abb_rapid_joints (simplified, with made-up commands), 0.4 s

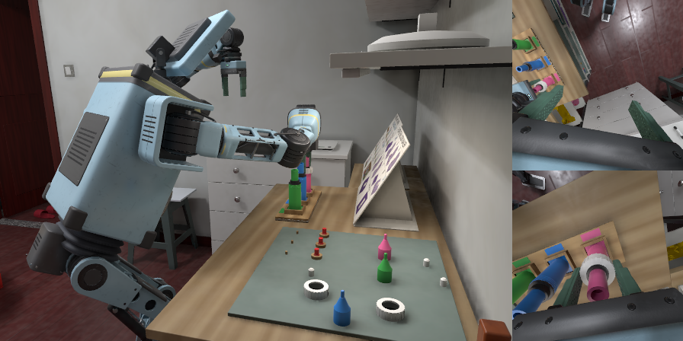R joints 106 14 -60 64 64 -106 104, 635 -124 117, 0 0 -100, 88 47 0, 51. L joints 146 24 -76 84 113 -115 68, 484 120 403, 0 0 -100, 0 100 0, 110. Torso joints 355. Base. Camera -384 -1179 476, 58 78 -24, 80 -60 -3
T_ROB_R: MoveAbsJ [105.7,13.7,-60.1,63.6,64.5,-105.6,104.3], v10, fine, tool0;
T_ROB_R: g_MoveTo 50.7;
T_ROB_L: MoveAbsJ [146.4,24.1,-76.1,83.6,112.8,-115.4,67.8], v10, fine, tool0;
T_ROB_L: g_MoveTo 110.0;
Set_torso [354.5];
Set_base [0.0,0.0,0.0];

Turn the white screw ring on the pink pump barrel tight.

T_ROB_R: MoveAbsJ [105.5,13.6,-59.6,63.6,64.1,-105.8,103.1], v10, fine, tool0;
T_ROB_R: g_MoveTo 41.0;
Set_base [-0.1,0.1,0.0];
